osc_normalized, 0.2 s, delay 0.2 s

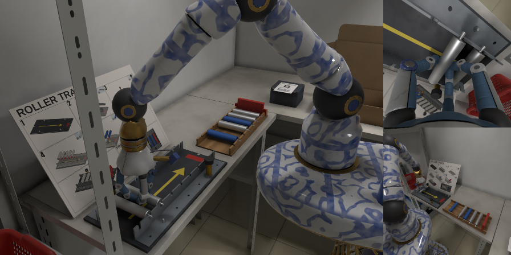R 499 221 43, 1 0 -100, 25 97 0, 15, tips 0 -25 146, 6 9 141, -6 9 141. Base. Camera 186 778 562, 26 -85 -46, -96 -29 -2

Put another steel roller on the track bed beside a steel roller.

[0.000, 0.000, 0.000, 0.000, 0.000, 0.000, 1.00, 0.000, 0.000, 0.000, 0.000, 0.000, 0.000, 0.000, 0.000, 0.000, 0.000, 0.000, 0.000]
